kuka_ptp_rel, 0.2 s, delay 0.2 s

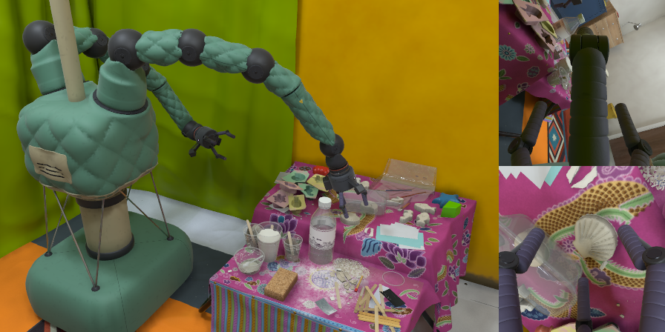R joints 66 69 7 50 -21 16 -133, 345 -796 144, 16 -31 -94, -98 7 -19, 82. L joints -5 105 14 40 67 78 -63, 424 -251 225, -36 -93 0, 1 0 100, 94. Torso joints 28. Camera -949 -1107 948, 79 43 -45, 47 -88 -1

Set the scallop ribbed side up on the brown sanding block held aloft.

R: PTP_REL {A1 -0.02, A2 -0.09, A3 0.08, A4 0.07, A5 -0.08, A6 -0.06, A7 0.09}
R: GRIP(83.2)
L: PTP_REL {A1 0.05, A2 -0.06, A3 0.04, A4 0.06, A5 -0.02, A6 0.00, A7 -0.06}
